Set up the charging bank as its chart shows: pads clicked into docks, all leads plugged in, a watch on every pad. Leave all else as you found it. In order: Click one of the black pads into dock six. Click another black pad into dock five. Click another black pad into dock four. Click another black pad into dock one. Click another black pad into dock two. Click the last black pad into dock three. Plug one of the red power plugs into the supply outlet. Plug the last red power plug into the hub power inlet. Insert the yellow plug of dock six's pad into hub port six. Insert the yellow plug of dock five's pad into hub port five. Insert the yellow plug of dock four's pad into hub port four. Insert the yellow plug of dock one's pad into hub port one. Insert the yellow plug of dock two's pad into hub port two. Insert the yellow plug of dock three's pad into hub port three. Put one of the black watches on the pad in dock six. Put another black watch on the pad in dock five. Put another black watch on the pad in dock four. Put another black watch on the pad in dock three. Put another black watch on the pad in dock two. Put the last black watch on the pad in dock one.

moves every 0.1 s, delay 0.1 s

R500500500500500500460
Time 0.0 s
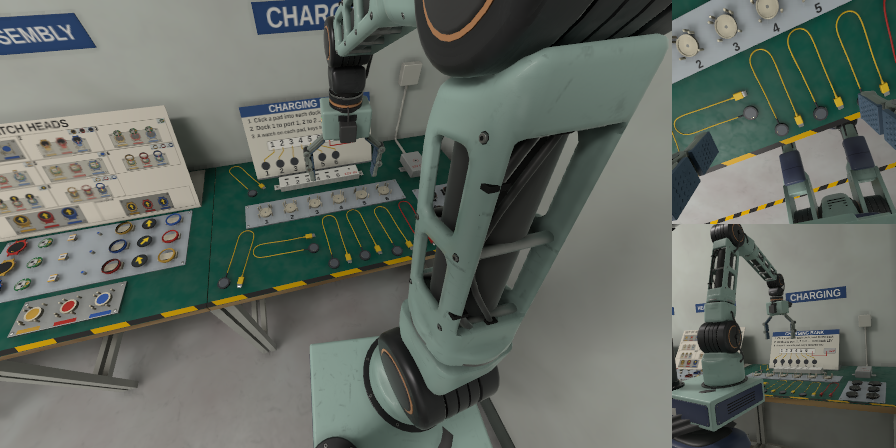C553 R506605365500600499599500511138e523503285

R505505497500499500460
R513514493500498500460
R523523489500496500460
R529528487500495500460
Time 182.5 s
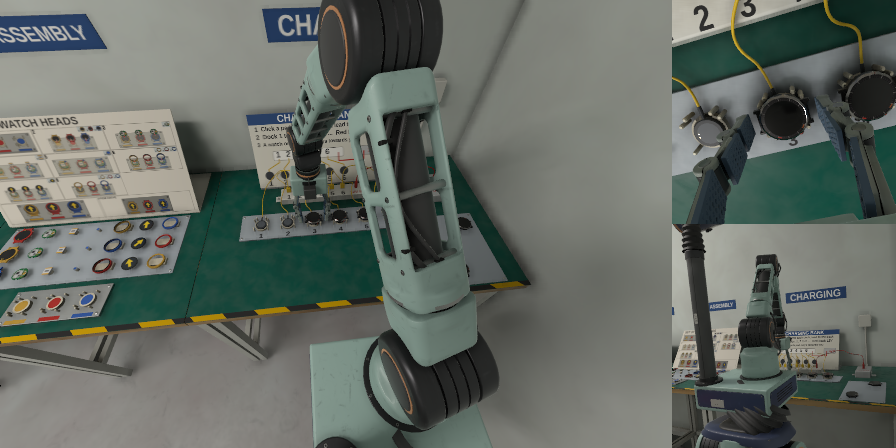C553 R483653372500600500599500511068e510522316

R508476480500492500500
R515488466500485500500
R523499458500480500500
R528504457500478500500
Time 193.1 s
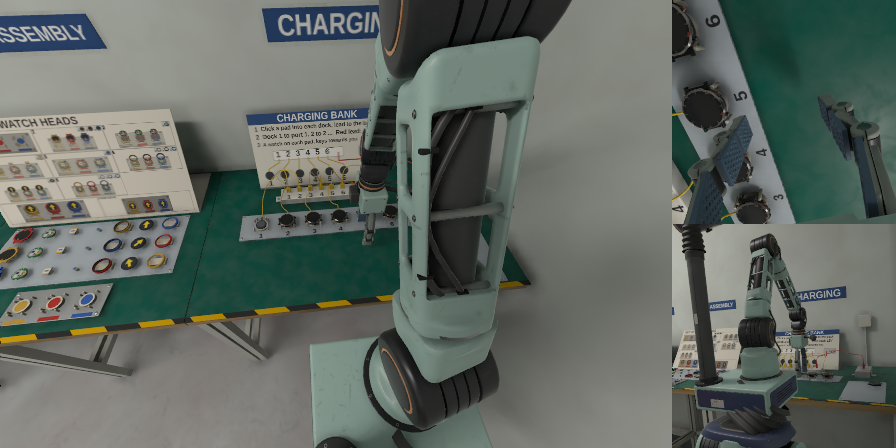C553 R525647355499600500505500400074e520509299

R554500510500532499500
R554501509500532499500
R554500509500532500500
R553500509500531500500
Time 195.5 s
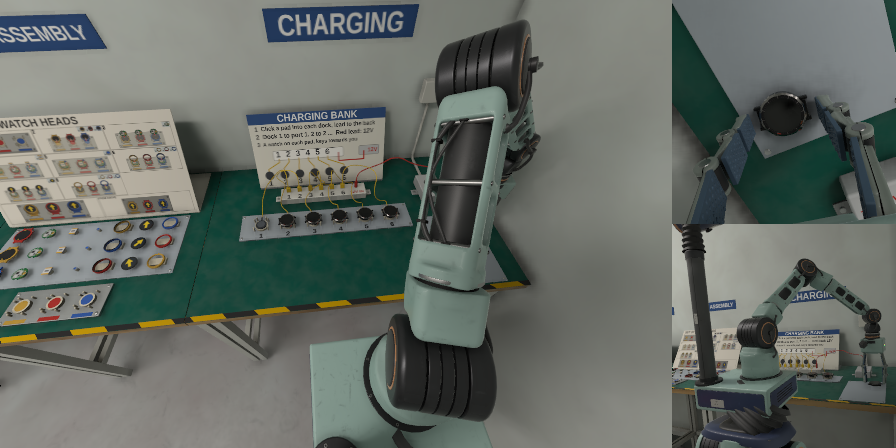C553 R604656370500600500400500506068e546534330

hold
hold
R500500500501500500460
R500500500500500500460
R500500500500500500460
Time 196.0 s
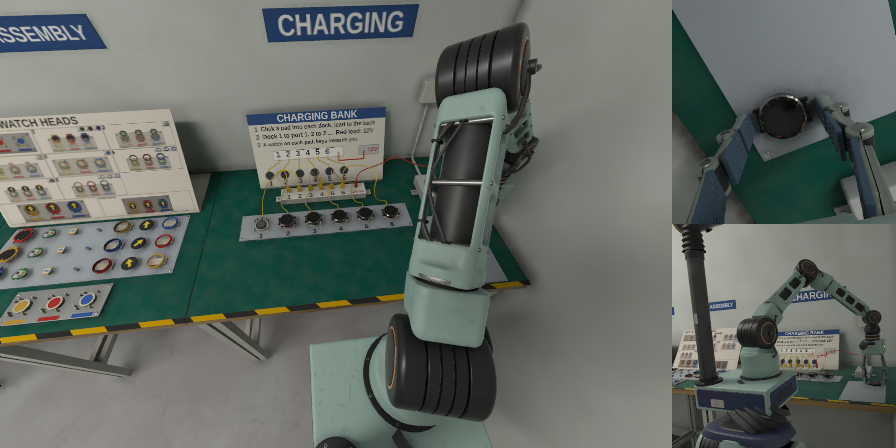C553 R604657371500600500400500506067e546535330

R500500500500500500460
R500500500500500500490
R500500500500500500490
R500498500500500500490
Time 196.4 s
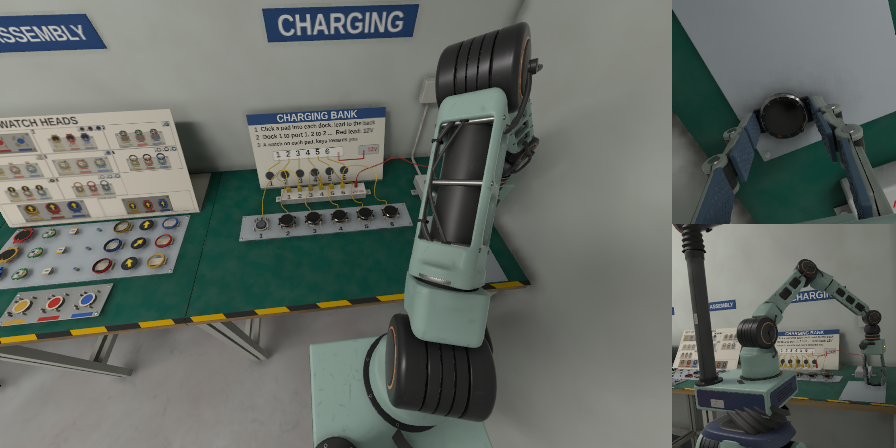C553 R604657370500600500400500506056e546535330

R500486500
R496474500500498500500
R481474497500490500500
R465481495500481500500
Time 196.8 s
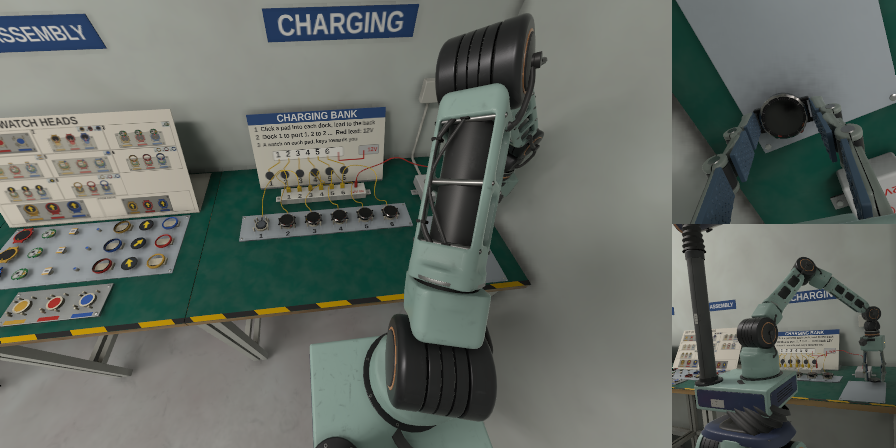C553 R604651370500600500400500505055e545532328

R454490493499475500500
R449497493499473500500
R448500493499473500500
R447500492499472500500
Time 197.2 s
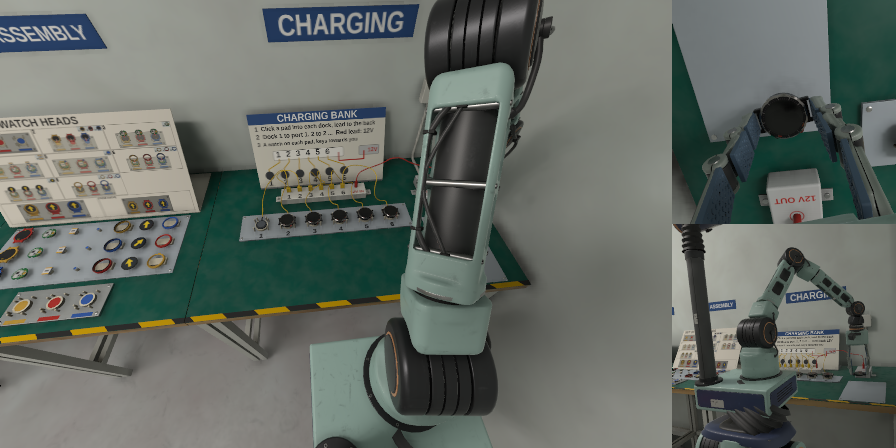C553 R586646368500600500404501471055e536522320

R447500492500472501500
R446501492500472501500
R447500492499472501500
R448500493499472500500
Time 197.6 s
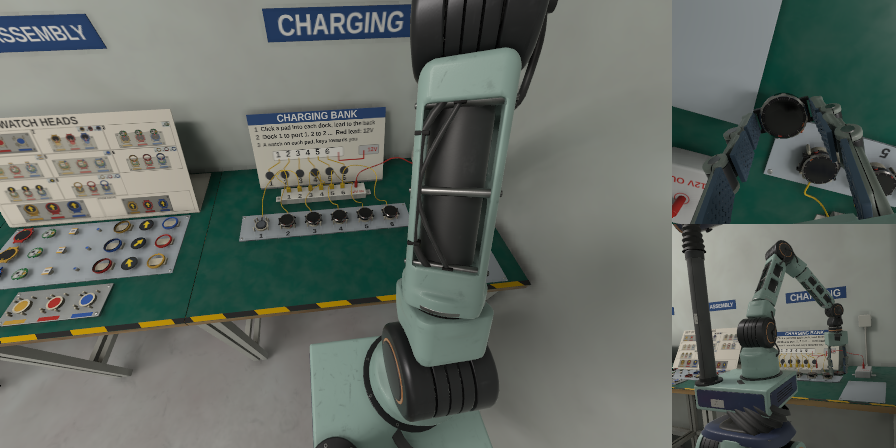C553 R562646364500600501425501434055e528515311

R447501493500472500500
R447501493500472501500
R447500492499472501500
R447500492499473501500
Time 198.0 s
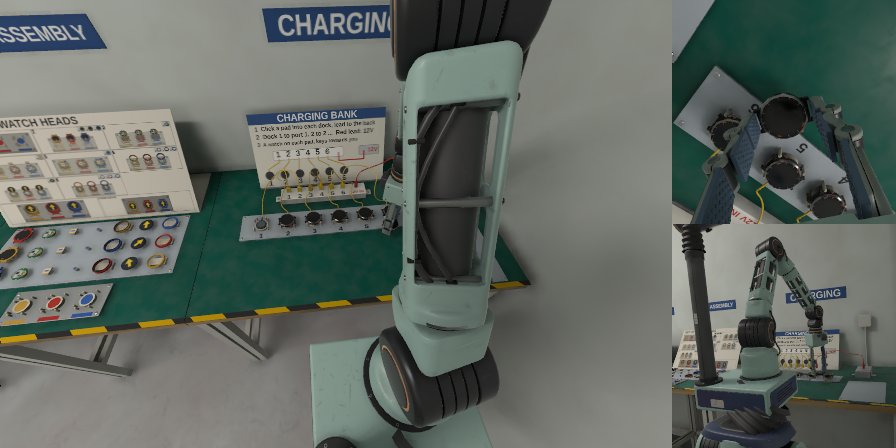C553 R539646361501600501460501408055e522511305

R447500492500472501500
R447500492500472501500
R447500492500472500500
R448501493500473500500
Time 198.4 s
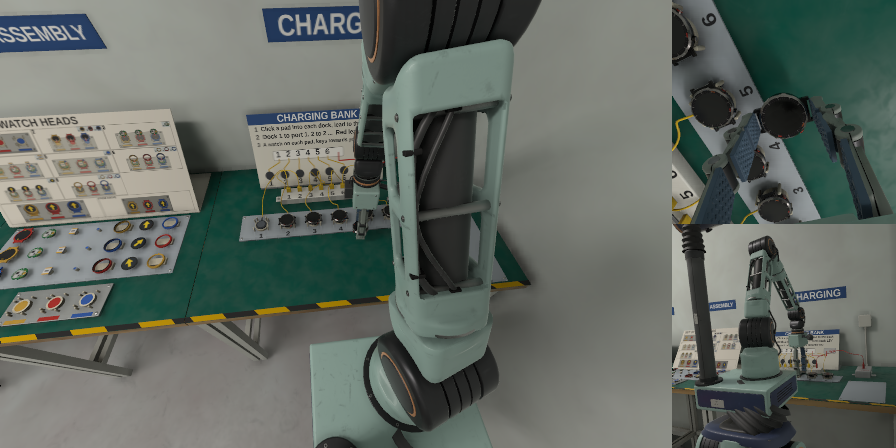C553 R516647357500600500502500400055e516510300

R447501493500472501500
R447500492500472501500
R447500492500472500500
R446500492500472500500
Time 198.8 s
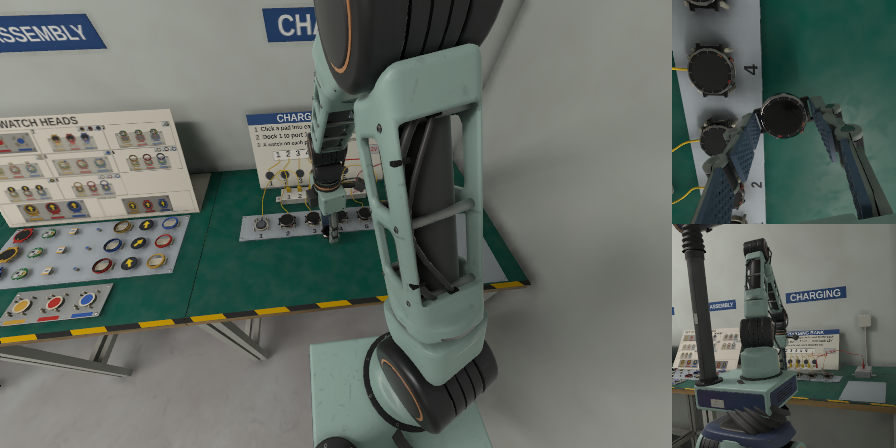C553 R493647354500600500543500409055e510511299

R447501492499473501500
R448501492499472501500
R447501493500471501500
R447500495500471501500
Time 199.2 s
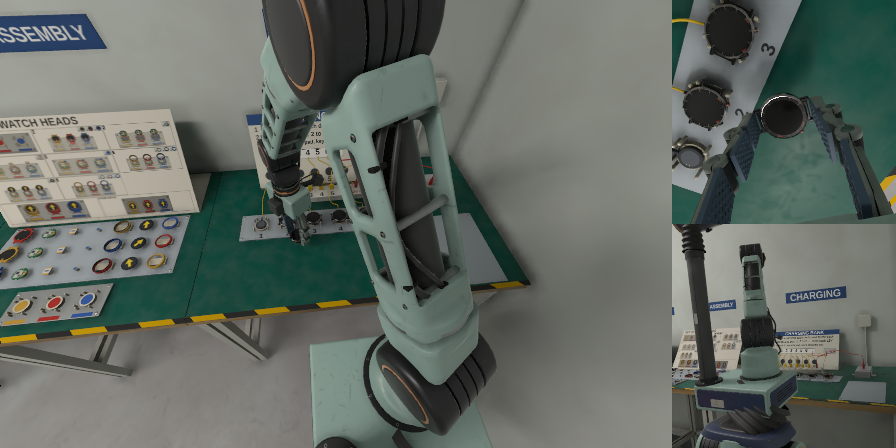C553 R470647351500600500576499436055e502514300

R449501503500470501500
R454502514500469500500
R465503529500469500500
R478503540500473501500
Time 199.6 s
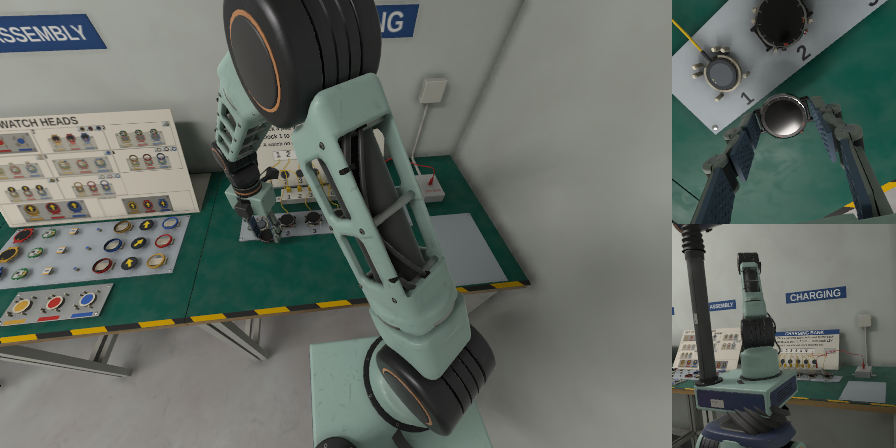C553 R448647352501600500597499477055e494520305

R488503537500480502500e501520527
R492502527501486501500e502515519
R496501513502493501500
R499500504501498500500
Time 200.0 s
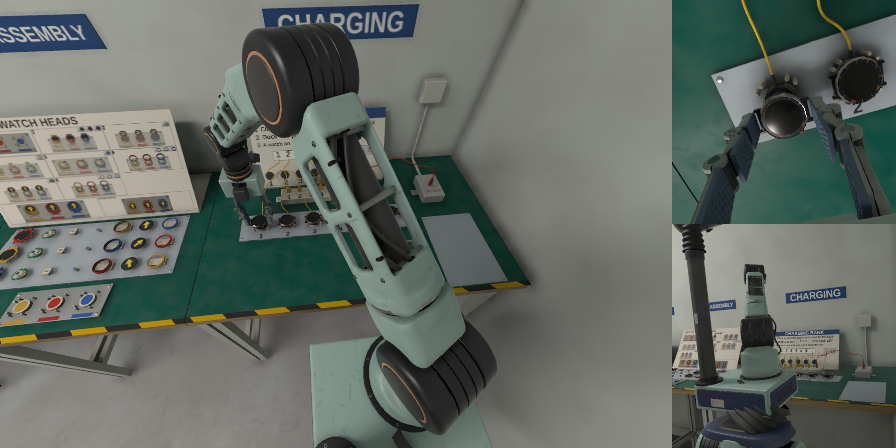C553 R441649367500600499600500509055e492530316

hold
hold
R501505500
R501511500
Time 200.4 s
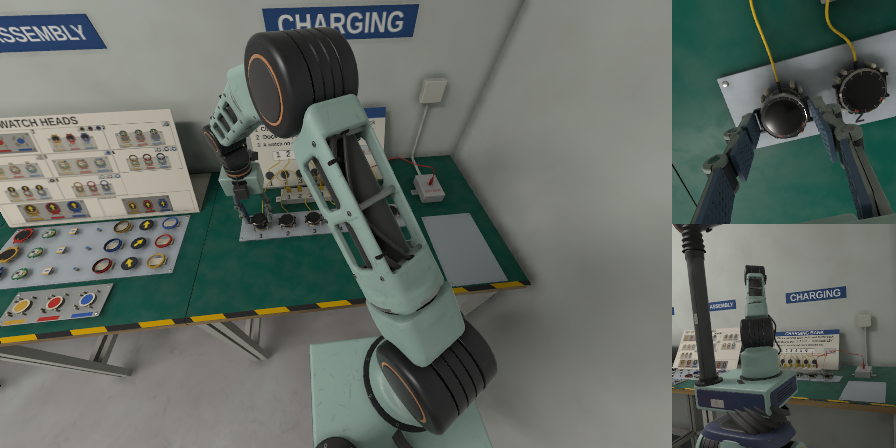C553 R441649368500600500599500511055e492530316

R501512500
R500509500
R500505500
hold
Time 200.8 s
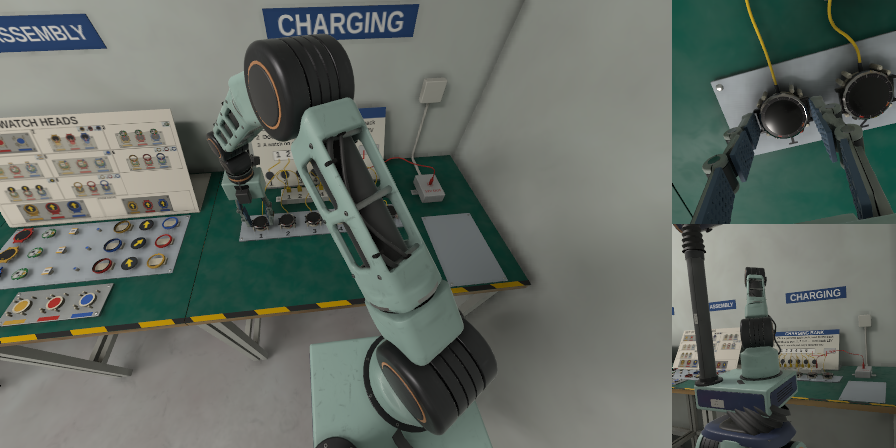C553 R441653368500600500599500511055e491532317

hold
R500500500
hold
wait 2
R500501500500500500512
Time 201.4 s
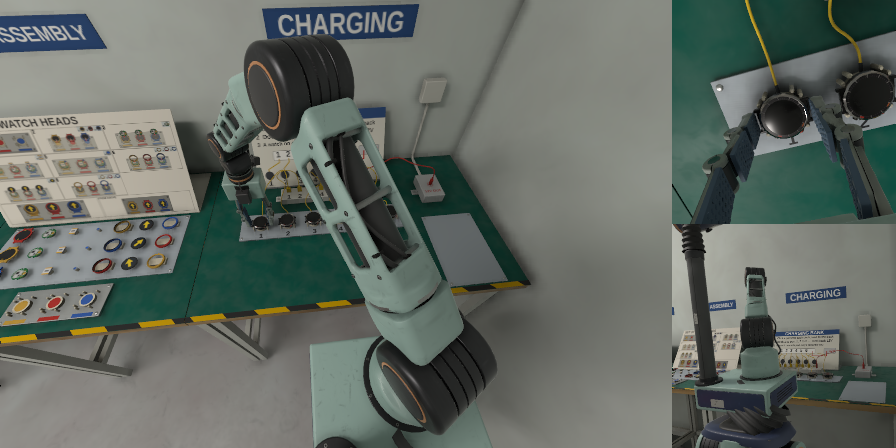C553 R441653368500600500599500511055e491532317

hold
R500500500
hold
hold
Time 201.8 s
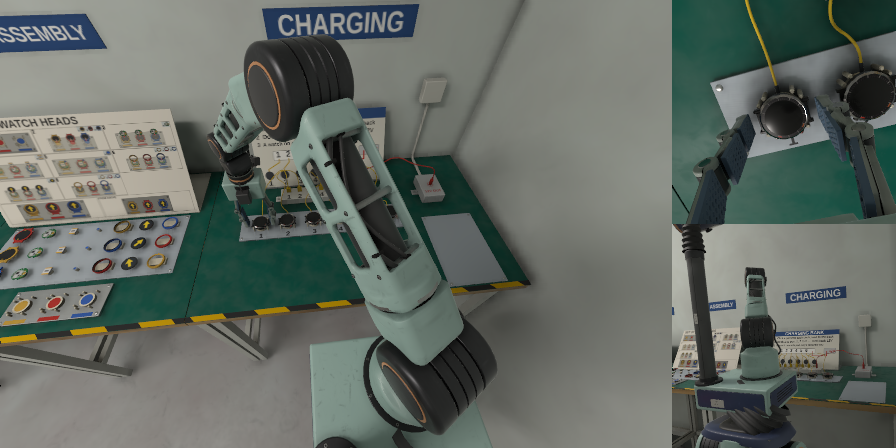C553 R441653368500600500599500511068e491532317

hold
R500487499
R500473495500500500522
R502465484
R503465471
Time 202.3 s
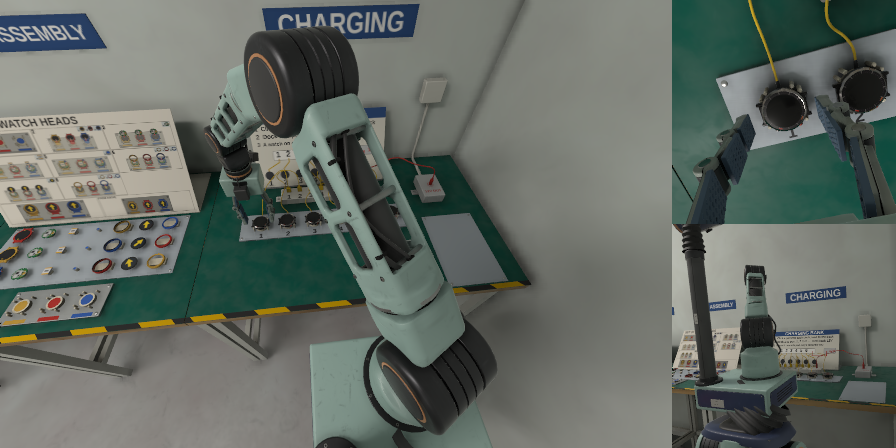C553 R441647367500600500599500511068e493529315

R504467461
R504470455
R505472455
R504474458
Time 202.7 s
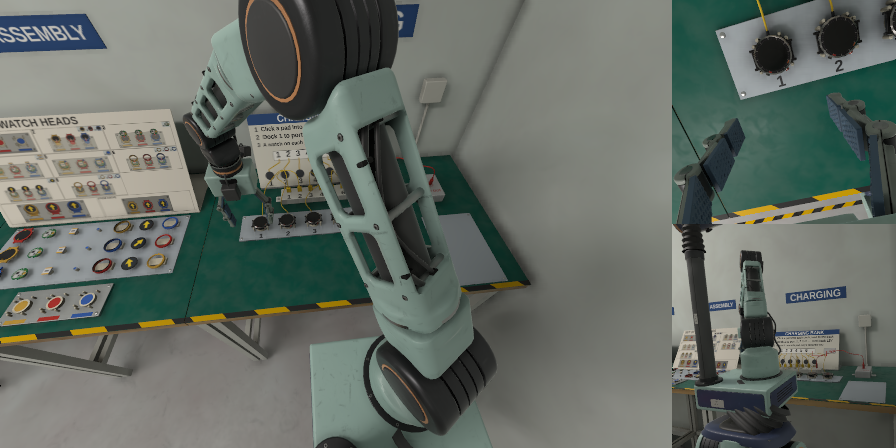C553 R443633351500600501599500511090e499516302

R504479466
R503486476
R501493488
hold
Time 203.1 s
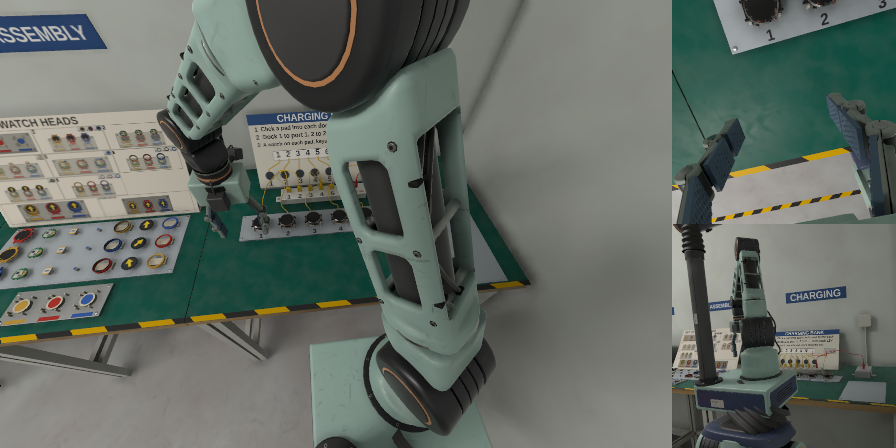C553 R444624337500600501599500511090e504509290

R499500500
hold
hold
hold
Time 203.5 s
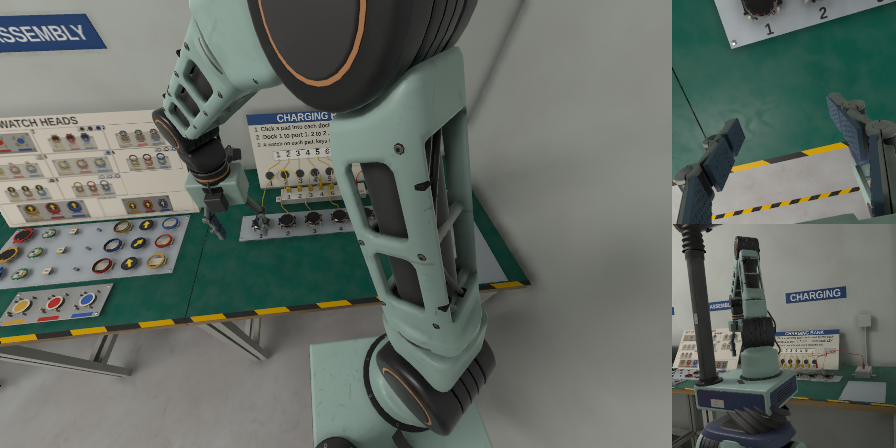C553 R444623336500600500599500511090e504509290

hold
hold
hold
hold
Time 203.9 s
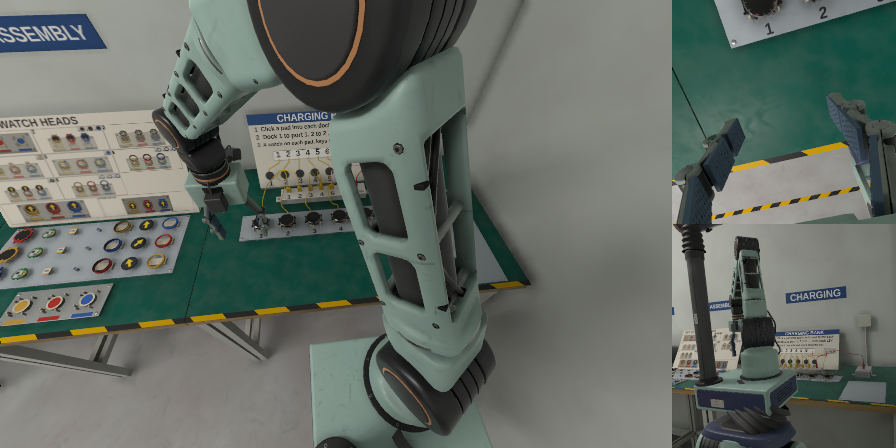C553 R444623336500600500599500511090e504509290

hold
hold
hold
hold
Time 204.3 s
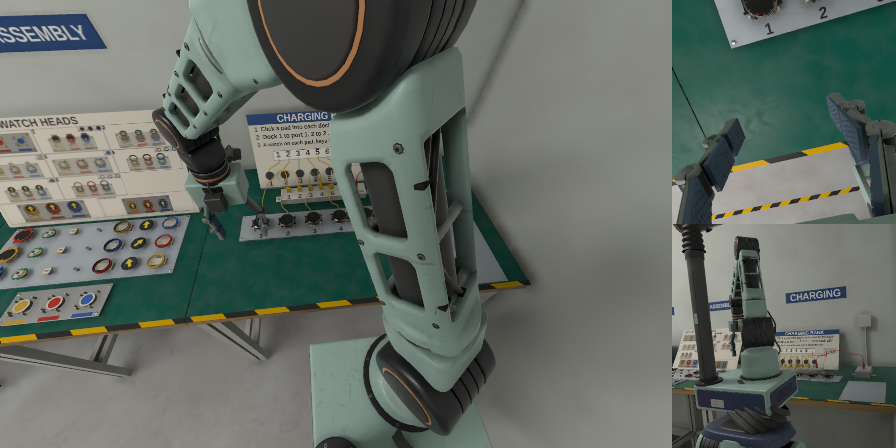C553 R444623336500600500599500511090e504509290

done
